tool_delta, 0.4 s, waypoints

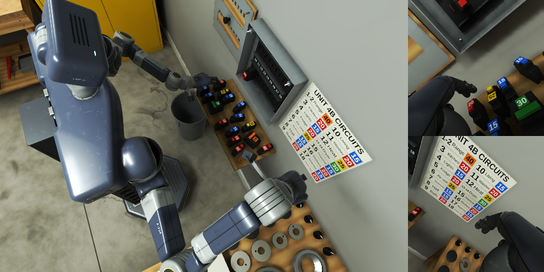R 229 651 119, 0 100 0, 90 0 45, 96, tips 15 -12 123, 24 105 124, 6 106 125, -10 40 66, -21 39 60. L 54 1020 697, 30 94 15, -85 34 -42, 96, tips 15 12 123, 24 -105 124, 6 -107 125, -10 -40 66, -21 -39 60. Base. Camera 1989, 3 92 39, 100 -3 0

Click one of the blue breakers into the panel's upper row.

R499500500500500500500t500500500i499500500m500500500r500500500l501500499 L499504511493500500498t500491501i500505501m500505500r500500500l500500500 B500500500
